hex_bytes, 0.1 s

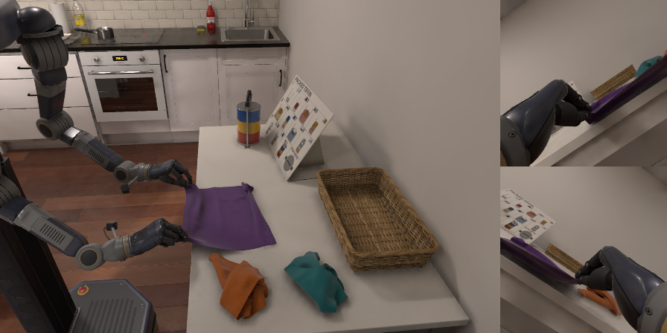R -188 708 700, 80 54 26, 51 -84 16, 0, tips 14 42 126, 24 48 125, 6 49 127, -10 43 56, -22 42 51. L -218 724 979, 84 53 -12, -53 85 8, 0, tips 14 -40 125, 24 -48 125, 3 -48 126, -10 -43 56, -22 -41 51. Base. Camera 1604, 0 55 83, 100 0 0

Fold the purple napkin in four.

80B8947C183B806801FFF8008008008008008008008008008008008008008008007F376A7C77DE7FE807FFF800800800800800800800800800800800800800800800800800800
